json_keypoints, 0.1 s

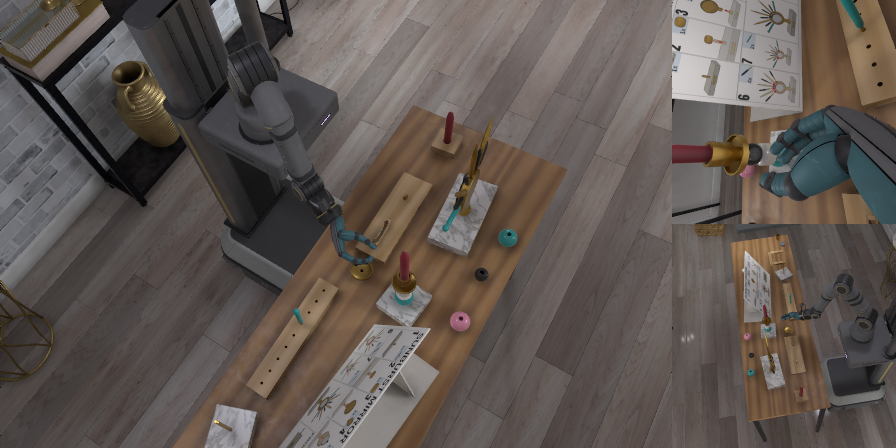R 509 -186 900, 97 21 -8, 10 -72 -69, 19, tips 13 23 105, 20 55 105, 5 55 105. Base. Camera 851 -629 2103, -33 34 -88, 83 55 -10
{"arm": {"points": [392.1, -211.0, 909.6, 507.0, -171.6, 913.0, 510.8, -199.7, 886.1], "thumb": [12.6, 23.3, 104.7], "index": [20.0, 55.0, 105.5], "middle": [5.2, 55.0, 105.1]}, "base": [0.0, 0.0, 0.000]}

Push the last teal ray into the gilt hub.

{"arm": {"points": [360.7, -268.3, 899.1, 474.5, -225.5, 898.9, 480.0, -258.3, 877.8], "thumb": [12.4, 23.0, 104.8], "middle": [5.3, 54.7, 105.8]}, "base": [0.2, 0.0, 0.000]}
